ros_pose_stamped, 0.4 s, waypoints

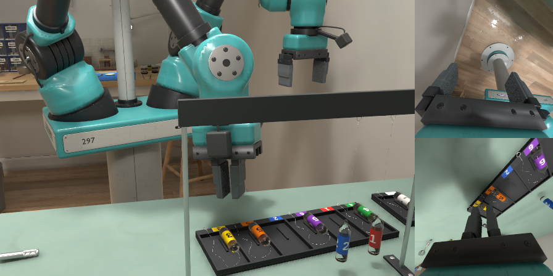R 657 -48 74, 20 -3 -98, 74 66 13, 13. L 420 299 182, 0 0 -100, 0 -100 0, 94. Camera 1114 -333 329, -84 45 -31, 47 88 -1
right_pose: {position: {x: 0.6575, y: -0.0483, z: 0.0741}, orientation: {x: 0.413, y: 0.905, z: 0.028, w: 0.098}}
right_gripper: {position: 0.0131}
left_pose: {position: {x: 0.4200, y: 0.2986, z: 0.1819}, orientation: {x: 1.000, y: 0.000, z: 0.000, w: 0.000}}
left_gripper: {position: 0.0940}

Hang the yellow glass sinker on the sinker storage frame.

right_pose: {position: {x: 0.6329, y: -0.0724, z: 0.0505}, orientation: {x: 0.198, y: 0.980, z: 0.003, w: 0.015}}
